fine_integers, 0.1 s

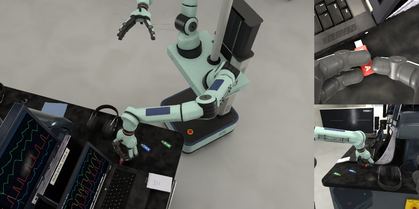R 455 -113 1313, 60 80 -7, 79 -60 -9, 152, tips 0 -92 177, 15 90 178, -15 90 178. L 788 345 1005, 38 21 -90, 41 -91 -4, 5, tips 0 18 161, 15 -4 158, -15 -16 161. Camera 879 942 2546, -23 -44 -87, -88 47 -1
45472,-11329,131276,-17447,-7819,-15587,15230,0,-9176,17672,1517,9013,17823,-1517,9013,17823,78813,34502,100452,-28743,-6095,-6463,530,0,1791,16122,1517,-373,15765,-1517,-1604,16093

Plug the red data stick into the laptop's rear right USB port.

45485,-11327,131270,-17447,-7820,-15588,15230,0,-9174,17672,1517,9012,17824,-1517,9011,17824,79243,34610,100558,-28829,-6169,-6620,0,0,1039,15676,1517,-397,15826,-1517,-404,15496
